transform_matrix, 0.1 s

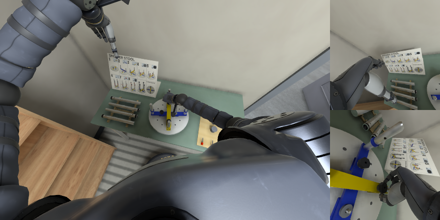R 532 -208 85, 28 -27 -92, 70 72 0, 18, tips 12 24 124, 15 70 124, 6 44 66, -10 41 58, -22 41 53. L 603 25 540, 0 0 -100, -100 0 0, 96, tips 15 12 123, 21 -106 124, 4 -106 125, -13 -107 122, -28 -104 102. Base. Head -20 62. Camera 110 -22 820, 44 -16 -88, -34 -94 0
right matrix: -0.663 0.696 0.275 0.532 0.642 0.718 -0.268 -0.208 -0.385 -0.001 -0.923 0.085; gripper: 0.018; thumb: 0.012 0.024 0.124; index: 0.015 0.070 0.124; middle: 0.006 0.044 0.066; ring: -0.010 0.041 0.058; little: -0.022 0.041 0.053
left matrix: 0.001 -1.000 0.000 0.603 -1.000 -0.001 0.000 0.025 0.000 0.000 -1.000 0.540; gripper: 0.096; thumb: 0.015 0.012 0.123; index: 0.021 -0.106 0.124; middle: 0.004 -0.106 0.125; ring: -0.013 -0.107 0.122; little: -0.028 -0.104 0.102
base: 0.000 0.000 0.000
head: -0.348 1.082

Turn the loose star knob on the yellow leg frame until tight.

right matrix: -0.755 0.582 0.302 0.532 0.535 0.813 -0.230 -0.206 -0.380 -0.012 -0.925 0.087; gripper: 0.017; thumb: 0.009 0.025 0.123; index: 0.015 0.069 0.124; middle: 0.006 0.045 0.063; ring: -0.010 0.042 0.056; little: -0.021 0.042 0.051
left matrix: 0.001 -1.000 0.000 0.603 -1.000 -0.001 0.000 0.024 0.000 0.000 -1.000 0.539
head: -0.345 1.081
